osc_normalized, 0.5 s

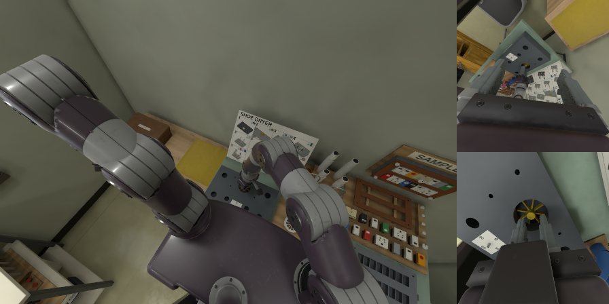R 352 106 78, 1 1 -100, 90 -43 0, 26. L 145 436 352, 25 -37 -90, 82 57 -1, 94. Base. Camera 3 35 967, 47 24 -85, 45 -89 0

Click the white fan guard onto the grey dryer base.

[-0.113, -0.606, 0.069, -0.002, 0.002, -0.466, 0.14, -0.002, -0.001, 0.001, 0.000, 0.000, 0.000, -1.00, 0.000, 0.000, 0.000]
